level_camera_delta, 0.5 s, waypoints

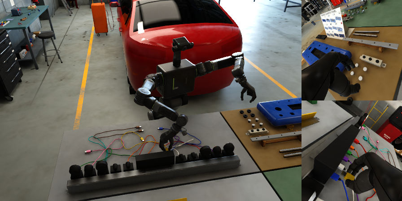R 67 1089 1079, 0 99 -13, -98 -3 -20, 12, tips 15 30 124, 23 58 125, 5 57 125, -10 42 56, -22 41 51. L 691 971 1458, -6 99 -12, -89 0 45, 44, tips 15 -17 125, 23 -76 126, 7 -76 125, -10 -40 66, -21 -39 59. Base. Camera 1191, -2 55 84, 100 3 0

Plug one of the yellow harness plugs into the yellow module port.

R501501485500497500488t503526490i499488495m500486493r500499501l501499501 L499500500500500500501t500501500i500500500m500500500r500500500l500500500 B500500500
